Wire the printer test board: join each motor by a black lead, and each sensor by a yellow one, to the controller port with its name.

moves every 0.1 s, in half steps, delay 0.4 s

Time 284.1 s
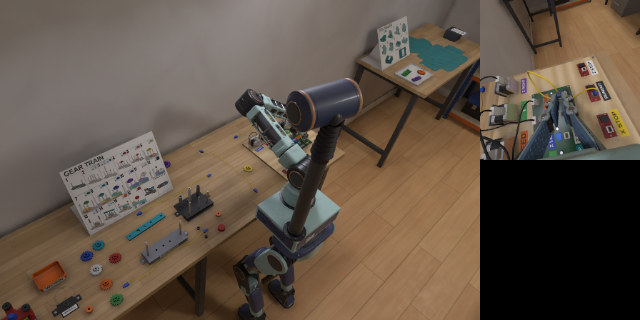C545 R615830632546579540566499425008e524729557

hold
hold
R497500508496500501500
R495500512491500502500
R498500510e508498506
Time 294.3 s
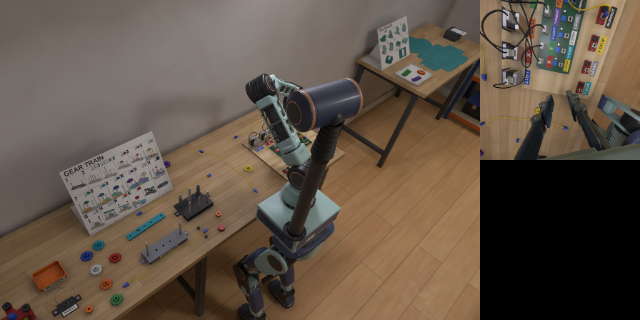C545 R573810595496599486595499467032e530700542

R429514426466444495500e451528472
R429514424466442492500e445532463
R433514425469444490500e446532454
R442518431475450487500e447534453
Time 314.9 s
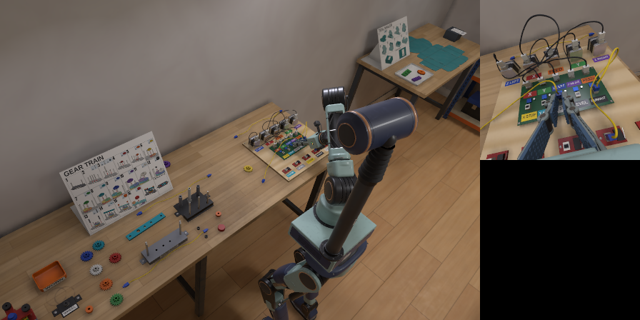C545 R606836618454572553575499567011e605710549

R500512500
R500516500
hold
hold
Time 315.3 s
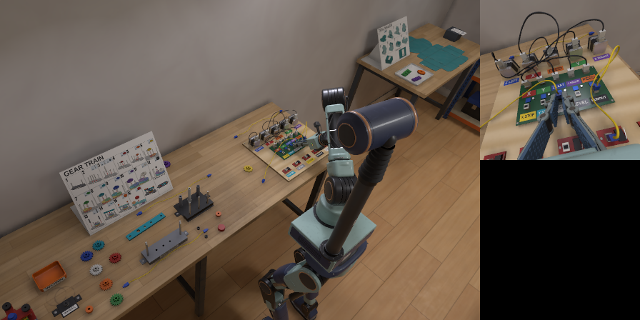C545 R606836618454571553575499567011e605711550

hold
R500514500
hold
hold
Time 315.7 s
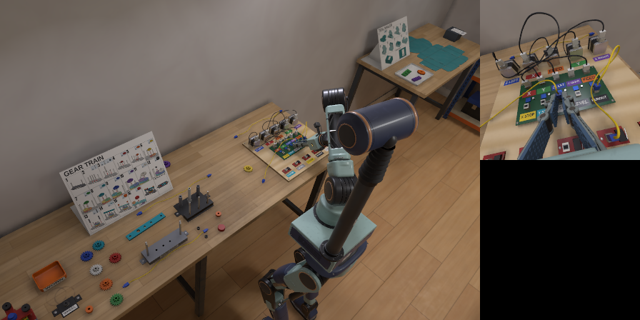C545 R605837618453570553574499567011e605712550

hold
hold
hold
hold
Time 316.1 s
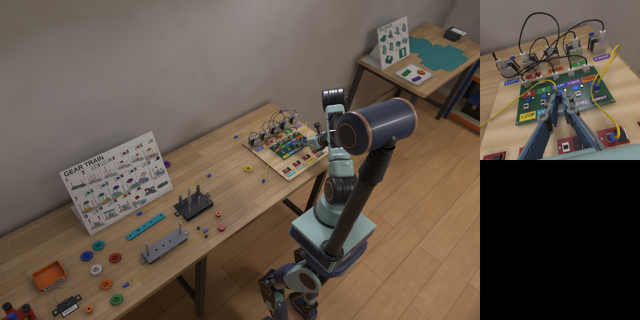C545 R605837618453570553574499567011e605712550

hold
hold
hold
hold
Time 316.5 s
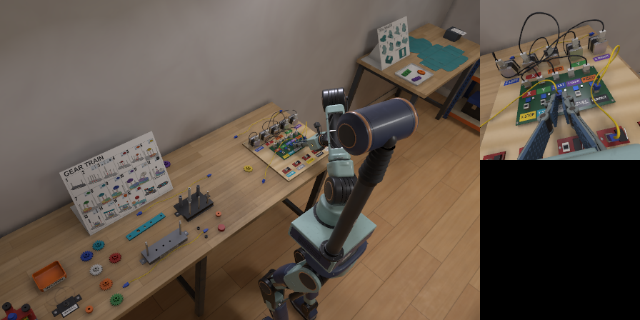C545 R605837618453570553574499567011e605712550

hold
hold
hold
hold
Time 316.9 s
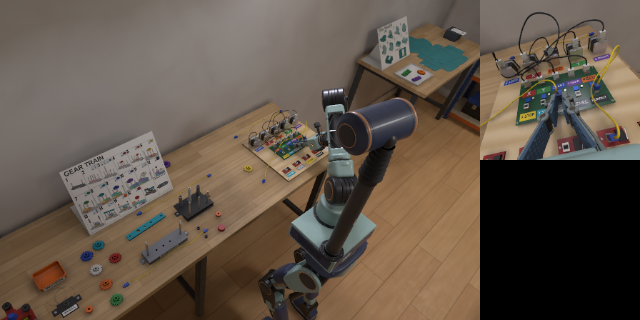C545 R605837618453570553574499567011e605712550

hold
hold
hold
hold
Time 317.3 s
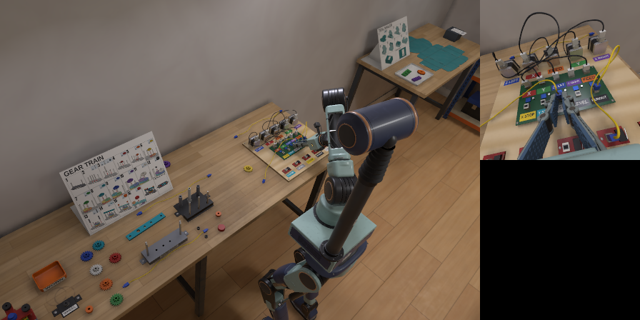C545 R605837618453570553574499567011e605712550

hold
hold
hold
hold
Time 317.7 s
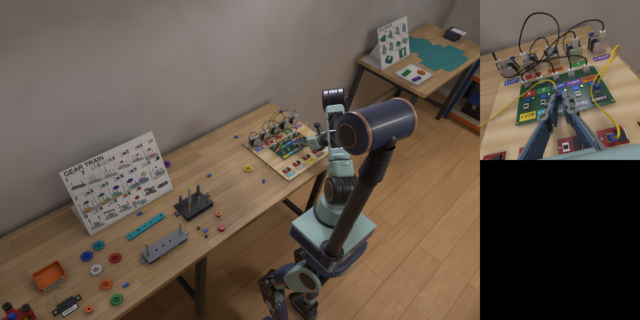C545 R605837618453570553574499567011e605712550

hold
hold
R500520500
R500526500
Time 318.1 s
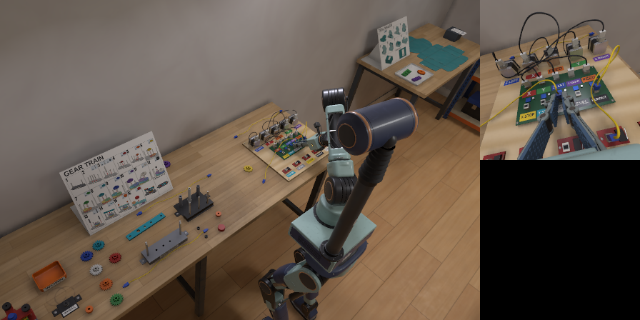C545 R605837618453570553574499567011e605712550

R501528501
R501526501
R503526500
R501524499
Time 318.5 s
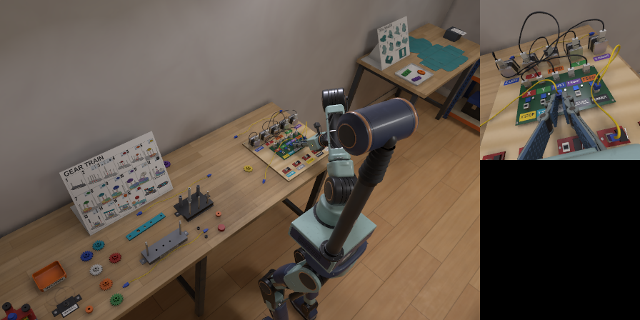C545 R605837618453570553574499567011e605712550

R500516500
R500506500
R500500500
R501496501
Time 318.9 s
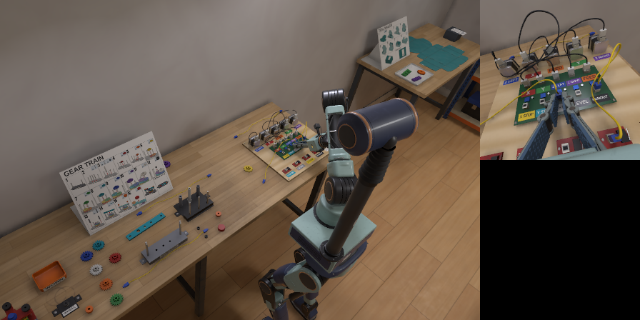C545 R605838618452569554574499567011e606714551

hold
hold
R500498500500500500510
R500500500501500501500
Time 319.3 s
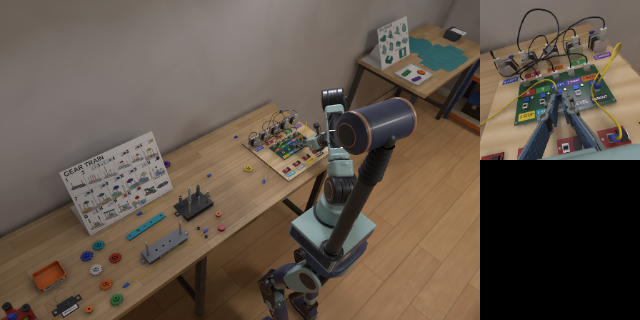C545 R605838618454571553575499567011e605712550

hold
hold
R503498495
R511494488
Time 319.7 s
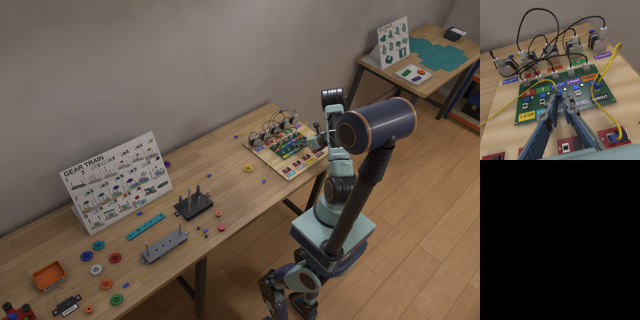C545 R605838618454572552575499567015e605712550

R520486480
R526478472500498500511
R530460468
R533444465
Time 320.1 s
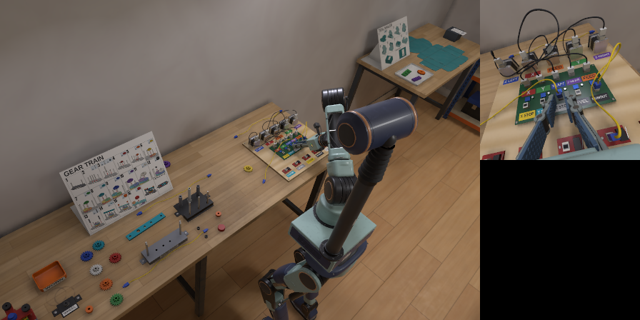C545 R606837618454571553575499567021e605712550

R530426465
R530420468
R521436476
R515458484
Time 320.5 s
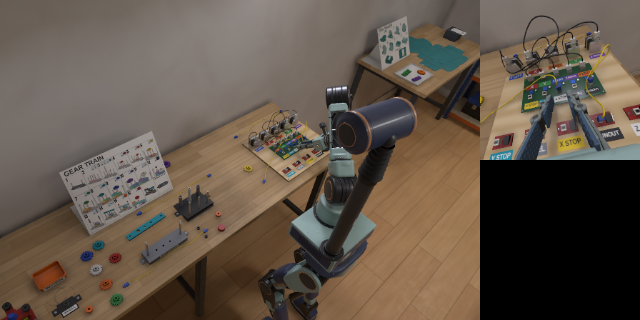C545 R612829610453571553574499567032e608704545

R507480493
hold
hold
hold
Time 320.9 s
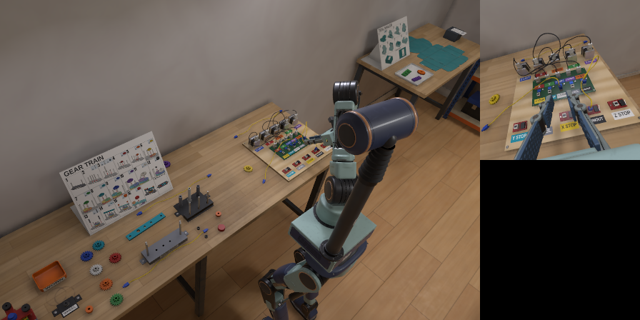C545 R617815605453571553574499567032e610693536

hold
hold
R499500501
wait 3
R500502494496502496500
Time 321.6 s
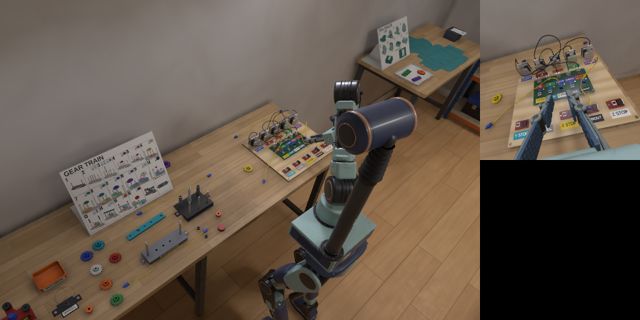C545 R618814605453571553574499567032e610693536

R501502486489504491500
R501502475481506482500
R505506463473510476500
R506508449462514469500e436474458
R508508440452516465500e417486464
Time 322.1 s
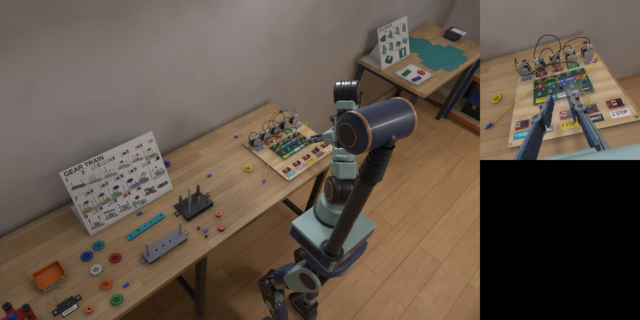C545 R618814604455573551575499566032e608691534

R501508435448520463500e398504473
R491510433447524464500e383526483
R473510433448528469500e377550494
R454510434448532471500e380566500
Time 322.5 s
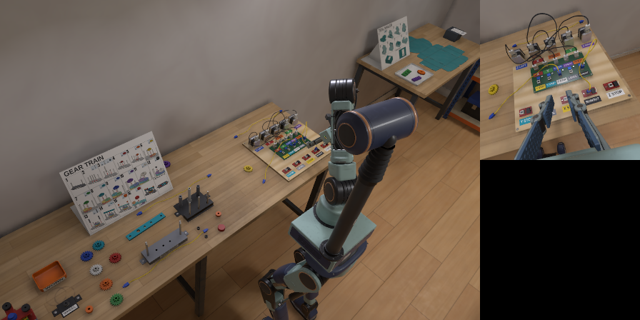C545 R618815596470587539579500561032e600687528

R434510441447536477500e395578508
R416510454447540480500
R401508470448544484500
R391508482449546491500
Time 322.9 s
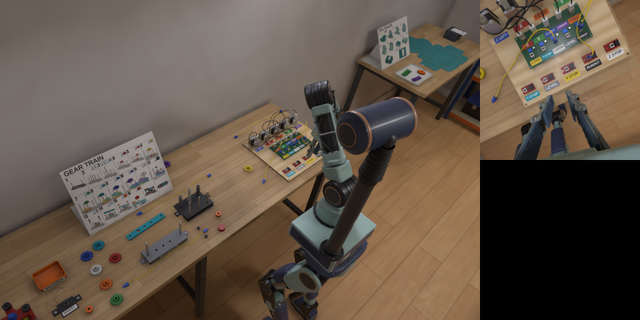C545 R616816583496600506589500546032e577691524

R386506495452548497500
R385506503453548502500e510586566
R395512508459544505500e520582562
R407518507466540507500e527570554
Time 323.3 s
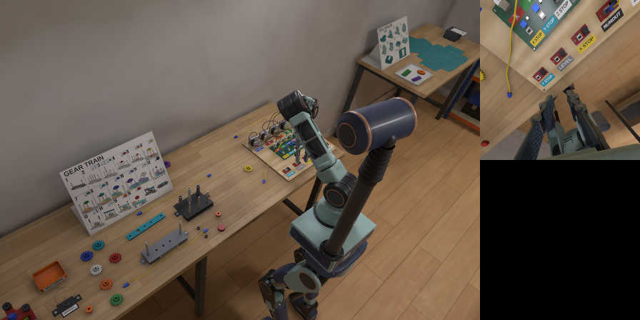C545 R595818574506593465599499514032e558712530

R429526502475530508500
R451536496484520509500
R471540494490512506500e523520520
R488536495
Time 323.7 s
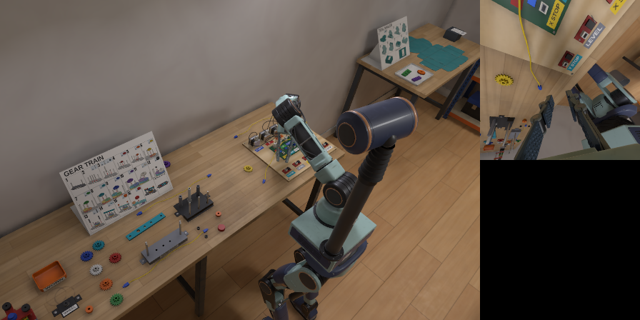C545 R574820575492580440599498485032e560725540

R496526496
R499518496
hold
hold
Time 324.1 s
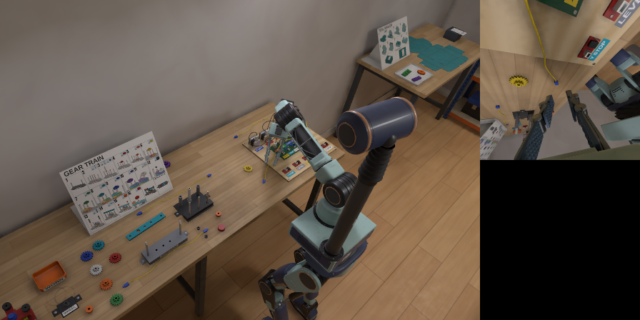C545 R563828574479570432595499469032e565735547

hold
hold
hold
R496508493
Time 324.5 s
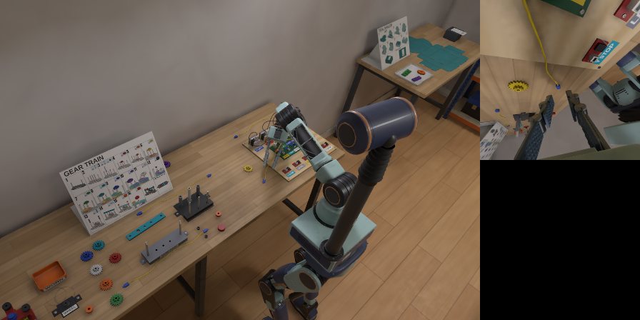C545 R562831574478570432595500469032e565736547

R493516483
R485528468
R481536461499500501500
R482540462
R489536470
R493530477
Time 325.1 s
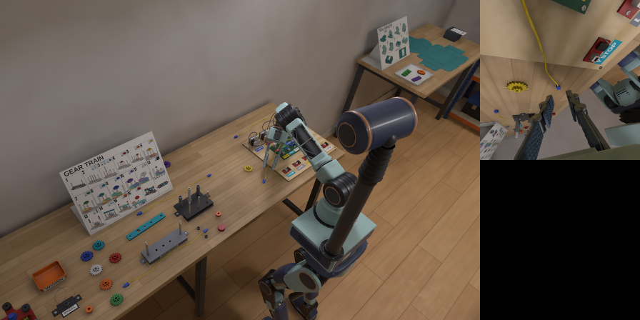C545 R561833571478570432595500469032e563736546

R497524484
R499516493
R499508496
hold
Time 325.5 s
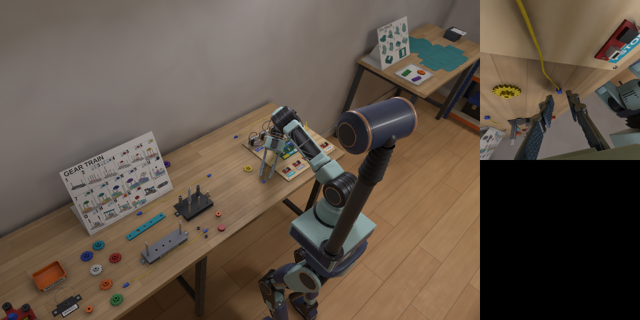C545 R558841564478570432595500469032e560738544

R499504499500500500468
hold
hold
hold
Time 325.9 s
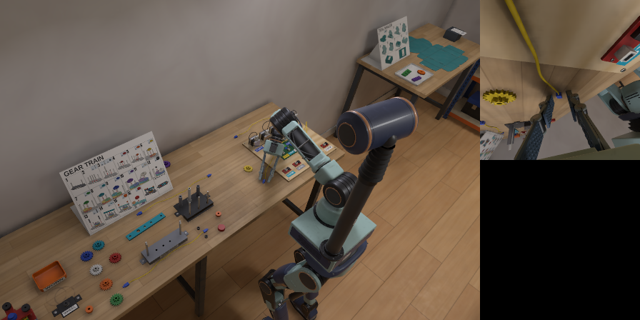C545 R558844562478570432595500469032e559738544

hold
hold
hold
hold
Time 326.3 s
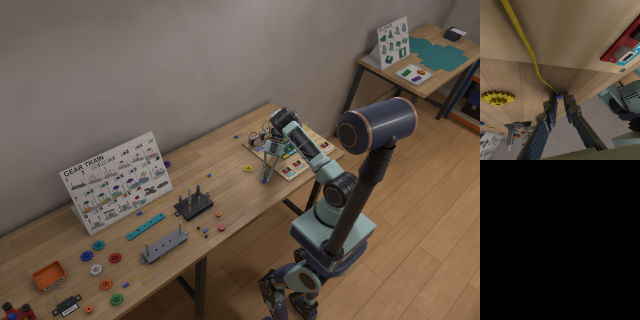C545 R558844562478570432595500469012e559739544

R499494501
R501484501e495492494
R505468506501498499500
R511452512503494497500
R521436524507484499500
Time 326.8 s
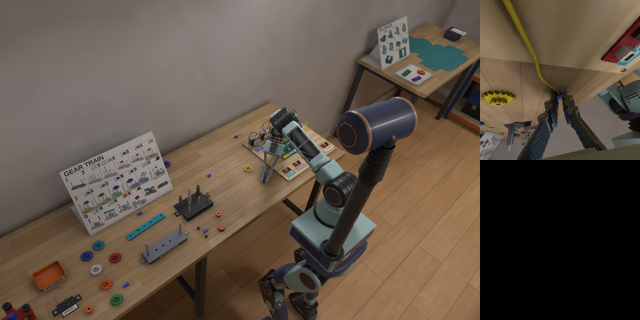C545 R558844562478569432595500469011e559739544

R534426532513474499500
R554428540521464497500
R574438547529460496500e495446470
R592456549534460499500e500446470
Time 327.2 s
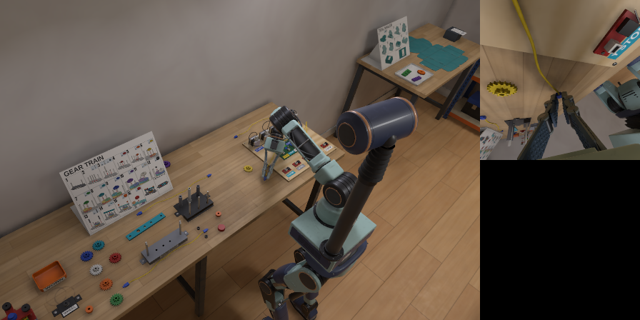C545 R559838563480571432596500471011e559735542

R606470553538462501500e510440472
R613478555544466504500e521434473
R614484556546468507500e531432475
R615488561549468510500e545432481
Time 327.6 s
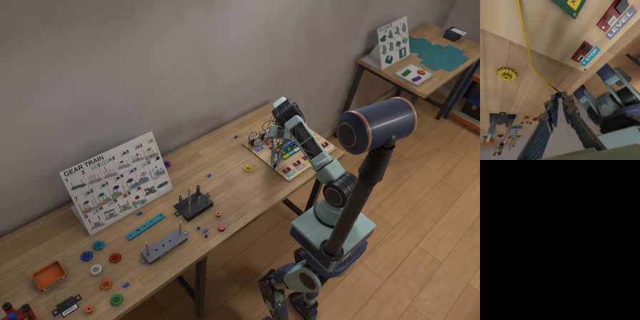C545 R570823572496581441600501494011e559723538

R614490565550470514500e563432489
R611492570551472519500
R608494573554474522500
R605498575554476524500
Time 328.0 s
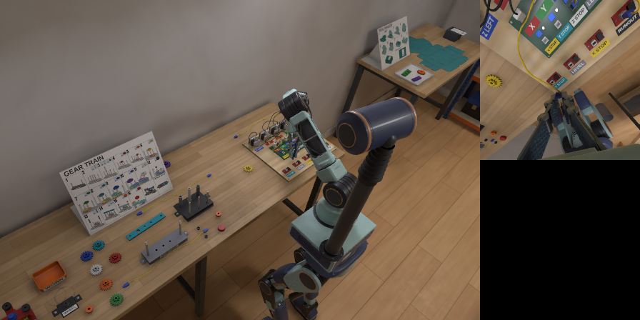C545 R594817583505595469598502521011e563709532

R601498574551476527500e645478524
R598500576552478531500e644508535
R595504579552478534500e648534543
R585510577548480533500e642556545
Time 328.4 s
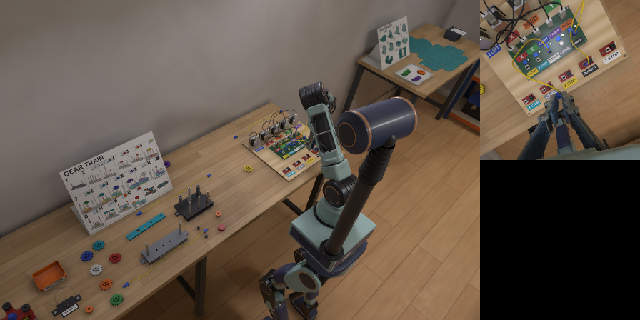C545 R618815597496600505591502542011e582695532

R572516569542484529500
R548526554531490523500
R526534538520494517500
R507542526511498509500
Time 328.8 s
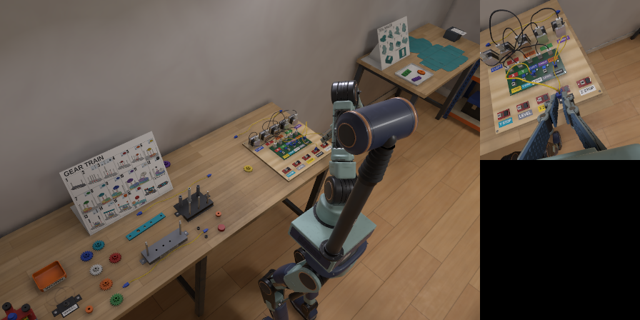C545 R639816612472588537581502558011e613696539

R493546517504500504500
R491544511
R491538508
R496526504
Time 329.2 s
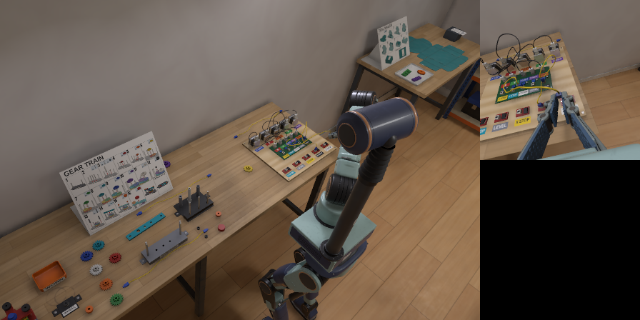C545 R651822623454572552575500566011e634710546

R497516503
hold
R499502501
hold
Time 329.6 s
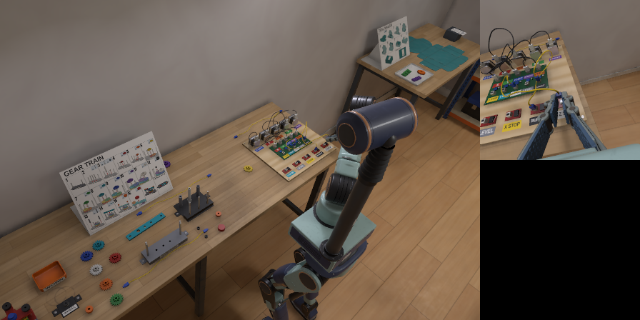C545 R650831626452570553574501567011e637718549

hold
hold
R497510500496500496500
R496518498492500494500
R496518498493500495500
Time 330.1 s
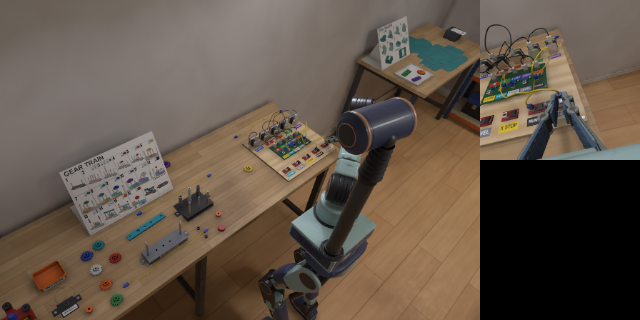C545 R649833626452570553575501567011e637719550

R501512499
R501508499
R500506500
R499508501
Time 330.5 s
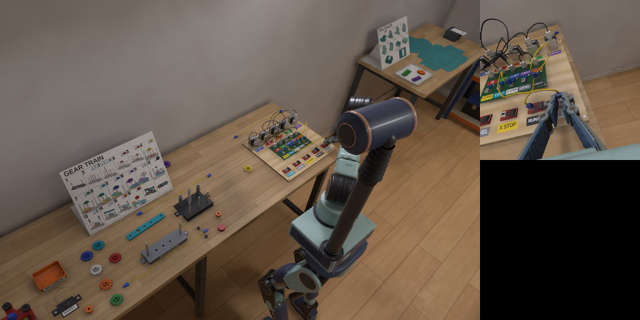C545 R649836626455574550575501567011e635720551

R500512500
R500514500
R500516500
hold
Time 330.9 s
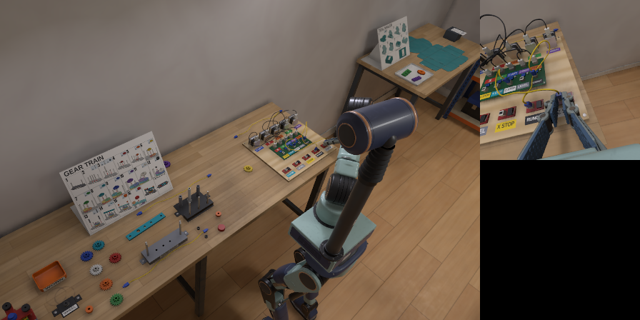C545 R649837626455574550575501567011e635721551

hold
hold
R497502503
R497494503
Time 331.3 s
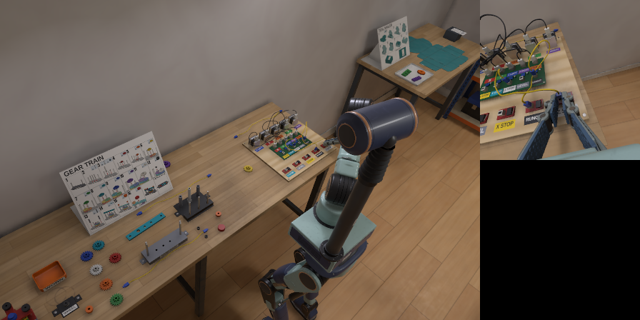C545 R649838626454573551575501567011e636722551

hold
R497496503
R497500503
R497502503
R497506503
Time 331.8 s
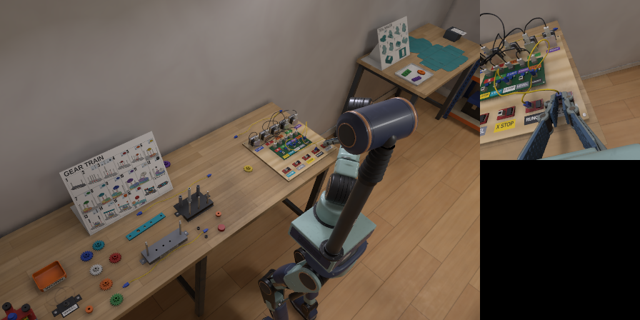C545 R649837626455575549575501566011e635721551

R497510503
R497512503
R497514503
hold
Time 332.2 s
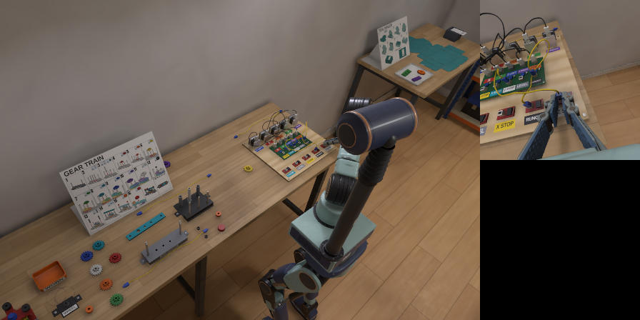C545 R649837626455574550575501566011e635721551

hold
R499508501
R500502500500500500510
R500500500500500500506
hold
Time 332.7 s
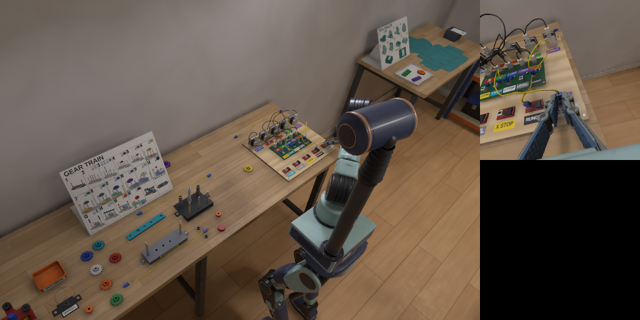C545 R649838626454573550575501567011e636722551

hold
hold
R501498499
R502498496
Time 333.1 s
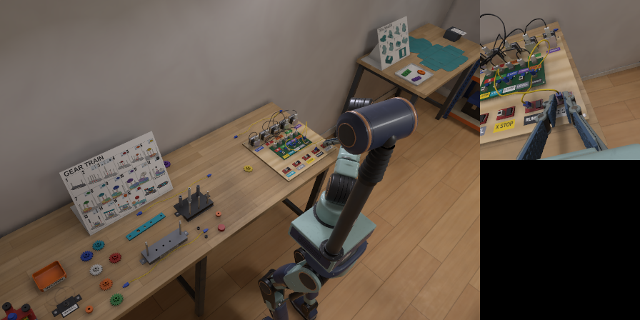C545 R649838626454573550574501567017e636721551

R503498497
hold
R500500500500500500483
hold
hold
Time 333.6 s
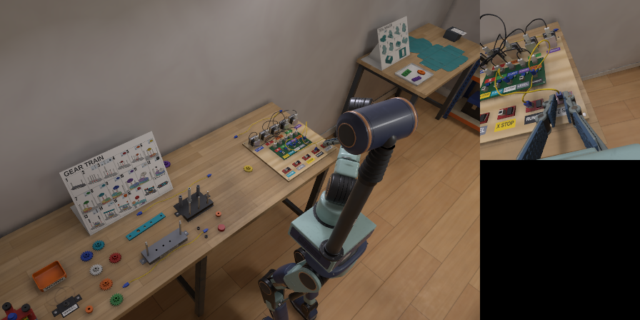C545 R649837625454573550575501567017e636721551

hold
hold
hold
hold
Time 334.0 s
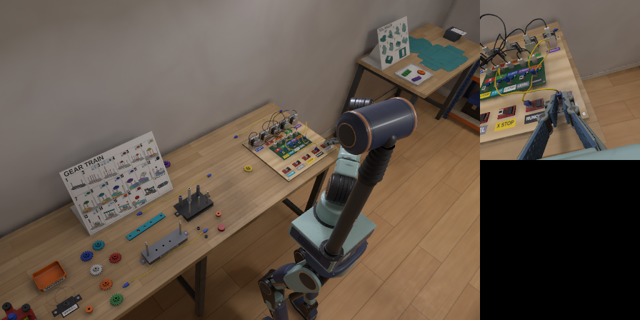C545 R649837625454573550575501567012e636721551

hold
R500514500
R500526500
R499532499499502499500e495518510
R499536499
hold
